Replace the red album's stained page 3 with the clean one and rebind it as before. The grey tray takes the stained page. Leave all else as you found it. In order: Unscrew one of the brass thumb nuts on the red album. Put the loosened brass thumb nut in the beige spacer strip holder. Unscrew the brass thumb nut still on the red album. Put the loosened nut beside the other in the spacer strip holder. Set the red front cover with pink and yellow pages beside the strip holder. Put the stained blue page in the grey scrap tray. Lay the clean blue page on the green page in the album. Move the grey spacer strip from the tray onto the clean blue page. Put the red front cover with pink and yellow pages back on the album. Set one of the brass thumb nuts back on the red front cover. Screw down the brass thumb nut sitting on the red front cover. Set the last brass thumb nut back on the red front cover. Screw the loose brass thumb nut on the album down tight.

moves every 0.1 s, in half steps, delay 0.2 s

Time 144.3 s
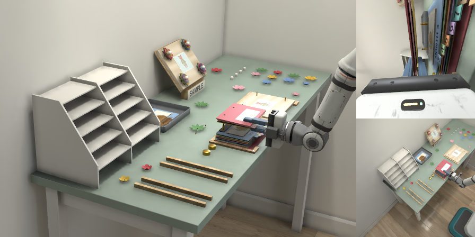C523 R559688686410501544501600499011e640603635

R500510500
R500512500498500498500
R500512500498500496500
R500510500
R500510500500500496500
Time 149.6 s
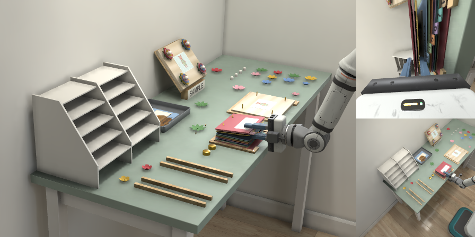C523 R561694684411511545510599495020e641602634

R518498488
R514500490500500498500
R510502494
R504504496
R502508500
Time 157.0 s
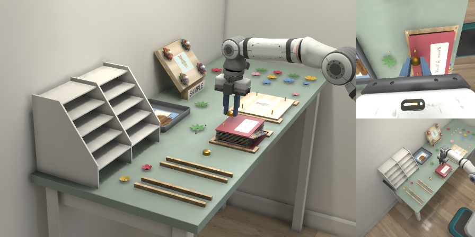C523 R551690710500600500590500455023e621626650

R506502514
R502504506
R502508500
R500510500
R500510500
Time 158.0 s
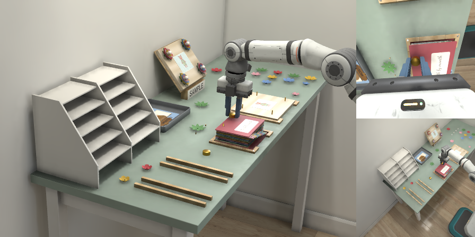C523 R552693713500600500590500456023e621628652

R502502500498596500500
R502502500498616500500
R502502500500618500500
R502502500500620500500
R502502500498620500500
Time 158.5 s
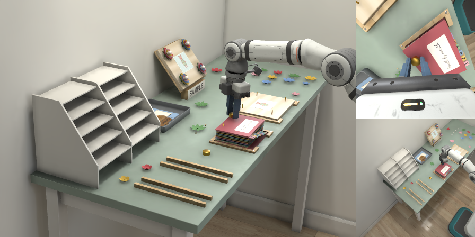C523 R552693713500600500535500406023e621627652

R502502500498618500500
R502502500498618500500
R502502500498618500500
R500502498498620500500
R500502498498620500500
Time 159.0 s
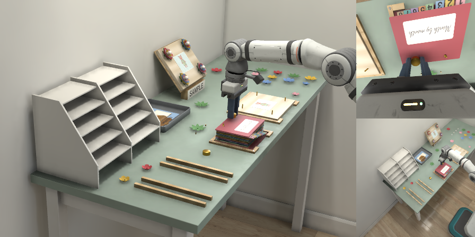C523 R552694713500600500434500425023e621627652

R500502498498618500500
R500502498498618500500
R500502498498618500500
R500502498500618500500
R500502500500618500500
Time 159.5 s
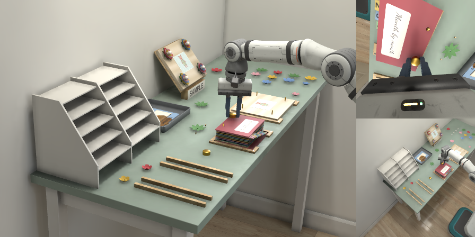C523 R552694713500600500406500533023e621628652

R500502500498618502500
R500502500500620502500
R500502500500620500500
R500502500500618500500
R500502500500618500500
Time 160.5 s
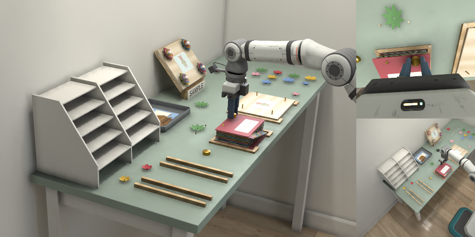C523 R552694713500600501547500588023e621628652

R500502500498498500510
R500502500498498500508
hold
hold
R500498498500492500500
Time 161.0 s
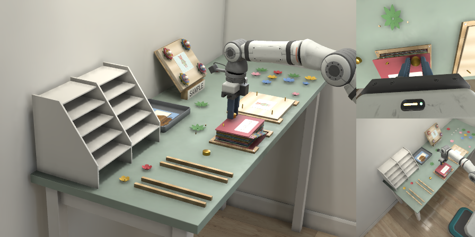C523 R552694713500600500547500588033e621628652

R502498498500450500500
R502498500502404500500
R500498500502382500500
R500498500500378500500
R500500500500378500500
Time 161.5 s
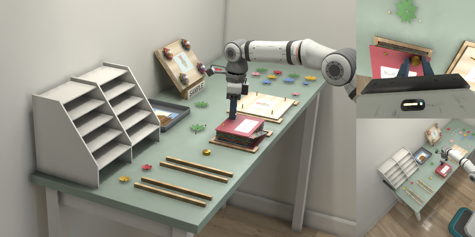C523 R552694713500600501481499598031e621627652

R500500500500378500500
R500498500500376500500
R500500500500376500500
R502500500500378500500
R500500500500378500500
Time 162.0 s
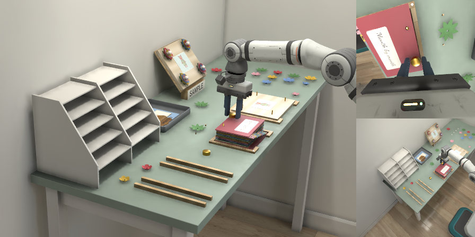C523 R552694713500600500407500536031e621628652

R500498500500376500500
R500500500500376500500
R502500500502378500500
R502500500502378500500
R500498500500376500500
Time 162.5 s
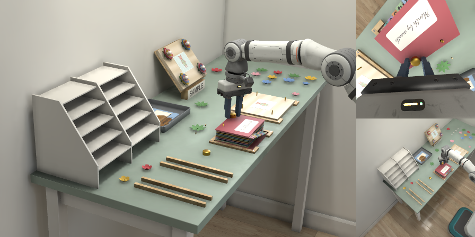C523 R552694713500600500426500432031e621627652

R498498500500376500500
R500500500500378500500
R502500498502378500500
R502500500502378500500
R500500500500376500500
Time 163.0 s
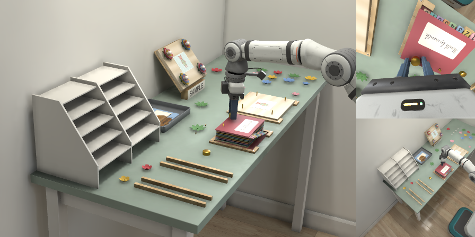C523 R552694713500600500529500404031e621627652

R500500500500376500500
R500500500502378500500
R500498500502378500500
R500498500500378500500
R500500500500376500500
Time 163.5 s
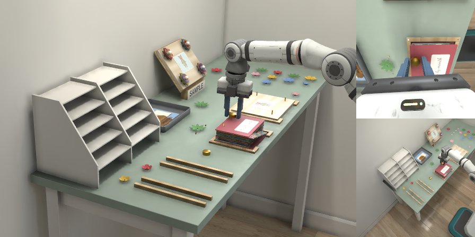C523 R552694713500600500599500484031e621627652

R500500500500384500469
R500500500500426500500
R500500500
hold
R502498500500508500500
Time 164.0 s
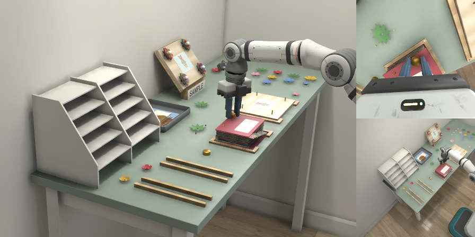C523 R552694713500600500581500558024e621628652

R502498500500550500500
R502498500500596500500
R500498500500618500500
R500498500500622500500
R500498500500622500500
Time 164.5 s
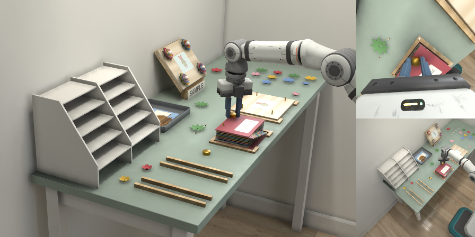C523 R552694713500600500600500494024e621628652

R500498498500622500500
R500498498500624500500
R500498500500624500500
R500498500500622500500
R500498500500622500500
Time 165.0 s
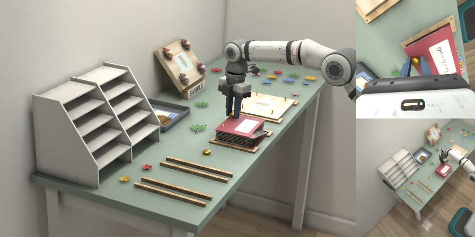C523 R552694713500600500538500407024e621628652

R500498500500624502500
R500498500500624502500
R502498500498624500500
R500498500498622500500
R500498500500622500500
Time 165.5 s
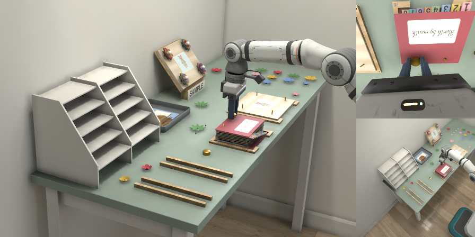C523 R552694713500600500442500419024e621628652

R500498498500624500500
R500498498500624502500
R502498500500622502500
R502498500498622500500
R500500500498624500500
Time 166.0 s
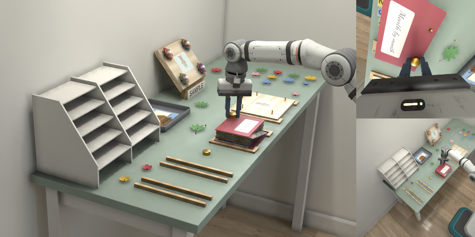C523 R552694713500600500401500516024e621627652

R500498500500624502500
R500498500500622500500
R500498500500622500500
R500498500500624500500
R500498500500624500500
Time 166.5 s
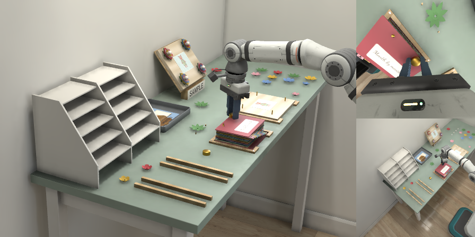C523 R552694713500600500472500596024e621628652

R500498500500614500500
R500498498500574500500
hold
hold
hold
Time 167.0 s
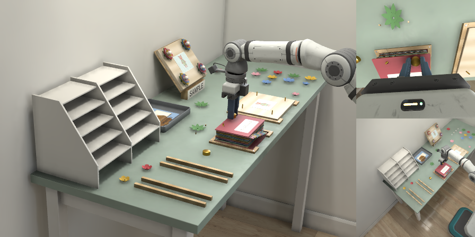C523 R552694713500600500547500588024e621628652

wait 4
R502498500500500500510
R502498500500500500507
hold
hold
R500500500500474500500
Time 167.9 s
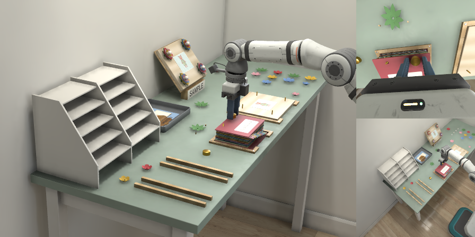C523 R552694713500600500547500588033e621628652

R500500498500426500500
R500500498500390500500
R500498500500380500500
R502498500500378500500
R502500500500376500500
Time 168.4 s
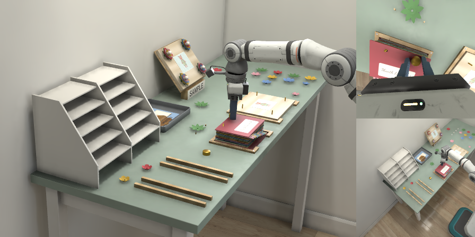C523 R552694713500600500481500598031e621628652

R500500500500376500500
R500500500500378500500
R500500500500378500500
R500498500500378500500
R500498500500376500500
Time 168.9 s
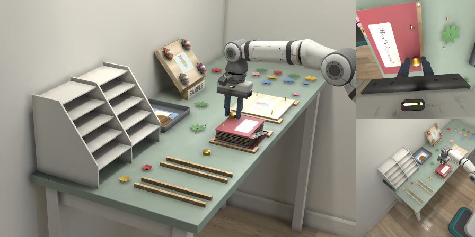C523 R552694713500600500401500515031e621627652

R500500500500376500500
R502500500500378500500
R500500500500378500500
R500500500500376500500
R500500500500376500500
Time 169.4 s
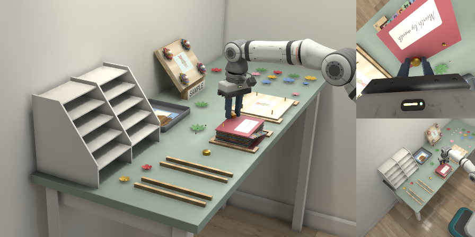C523 R552694713500600500434500425031e621628652

R502498500500378500500
R500498500502378500500
R500500500502378502500
R500500498500376500500
R502498500500376500500
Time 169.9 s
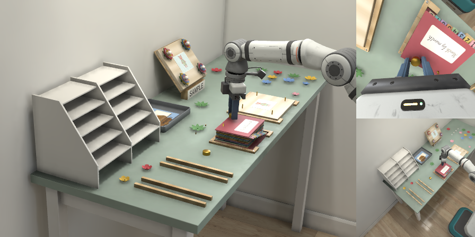C523 R552694713500600500549500413031e621627652

R500500500500378500500
R500500500500378500500
R500500500502376500500
R500498500502376500500
R500498500500378500500
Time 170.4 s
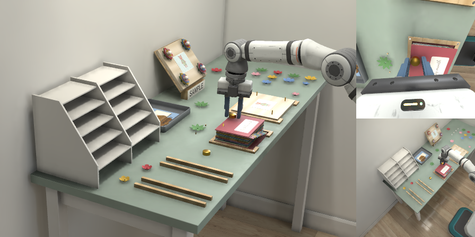C523 R552694713500600500600500496031e621627652

R500500500500404500469
R500500500500452500500
hold
R500500500
R500500500500500500500
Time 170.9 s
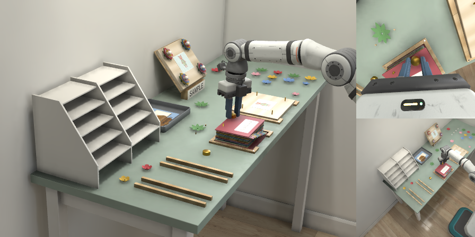C523 R552694713500600500582500558023e621628652

hold
R500500500500526500500
R500500500500574502500
R500500500500610500500
R502500500500622500500
R500500500500622500500
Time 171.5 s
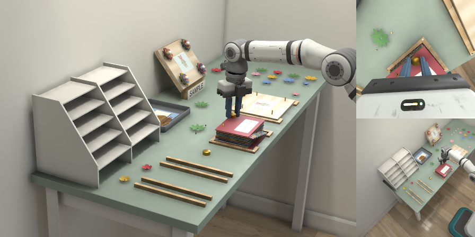C523 R552694713500600500596500527023e621627652

R502500500498622500500
R502500500498624502500
R502500500500624500500
R502500500500624500500
R502500500500622500500
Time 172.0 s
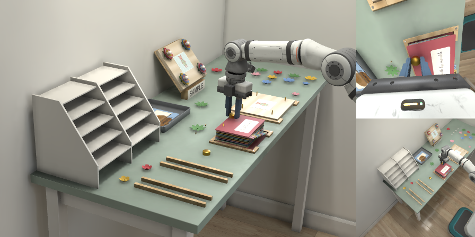C523 R552694713499600500566500425023e621627652

R502500500498622500500
R502500500498624500500
R502500498498624500500
R502500498498622500500
R502500498498622500500
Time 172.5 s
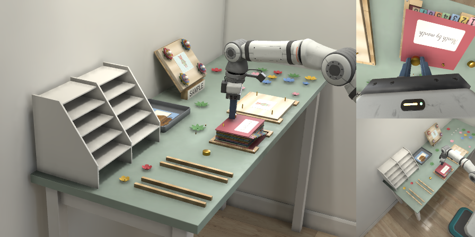C523 R552694713499600501461500408023e622627652

R502500498498624500500
R502500498498624500500
R502500498498622500500
R502500498498622502500
R500500498498624502500
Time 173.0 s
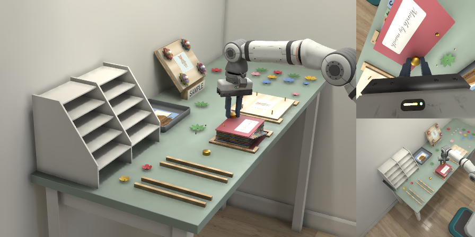C523 R552694713500600501400500494023e621628652

R500500498500624500500
R500500498500622500500
R500500498500622500500
R500500500500624502500
R500500500500624502500
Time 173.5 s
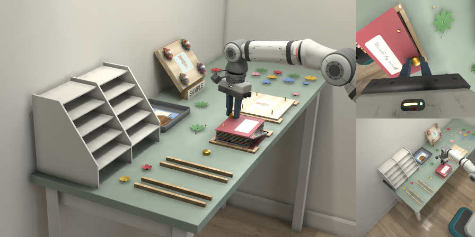C523 R552694713500600500451500587023e621627652

R500500500498622500500
R500500500500596500500
R500500500500550500500
hold
hold
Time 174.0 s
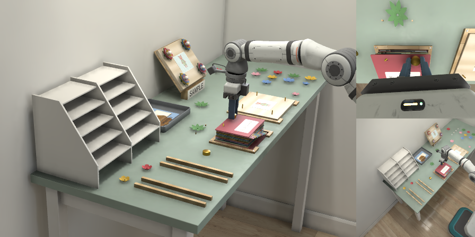C523 R552694713500600500545500589023e621627652

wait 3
R500502502
hold
hold
R500502502500500500510
R500502502500500500508
hold
hold
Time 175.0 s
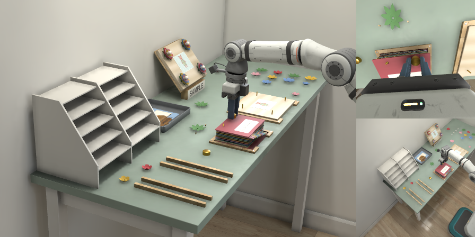C523 R552694713500600500547500588023e621628652

R500498498500472500500
R500498500500426500500
R500500500500392500500
R500500500500378500500
R500500500500376500500
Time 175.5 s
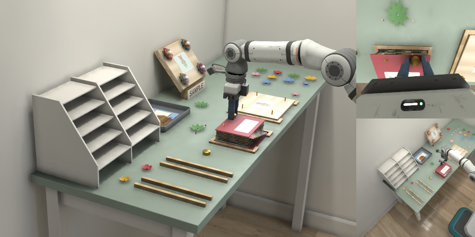C523 R552694713500600500515500599031e621628652

R500498500500378500500
R502500500500378500500
R502500500500376502500
R500500500500376500500
R500498500500378500500
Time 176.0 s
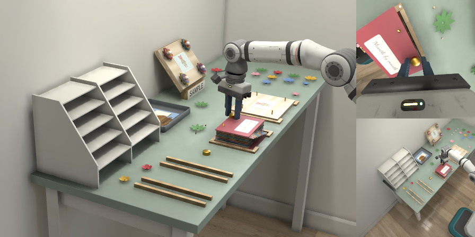C523 R552694713500600500417500556031e621628652

R500500498500378500500
R502498500500378500500
R500498500502376500500
R500500500502376500500
R500500498500378500500
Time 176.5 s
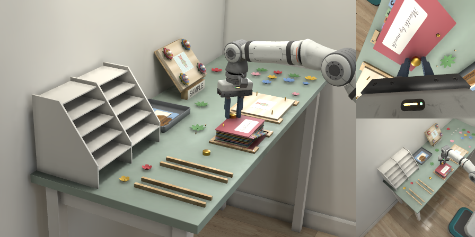C523 R552694713500600500413500450031e621628652

R500500500500378500500
R500500500500376500500
R500500500500376500500
R500498500500378500500
R500500500502378500500
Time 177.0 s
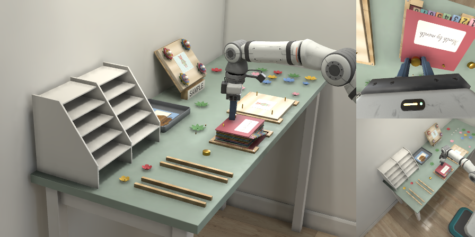C523 R552694713500600500507500400031e621628652

R502500500502378500500
R502498500500376500500
R500498500500376500500
R500500500500378500500
R500500500500378500500
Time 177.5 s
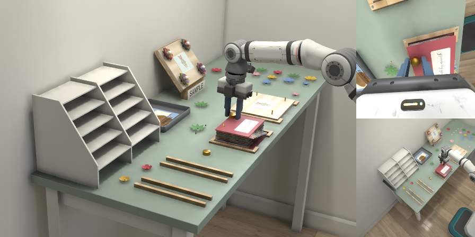C523 R552694713500600500596500474031e621628652

R500500500500376500500
R500500500500404502469
R500498498500452502500
hold
R500500500
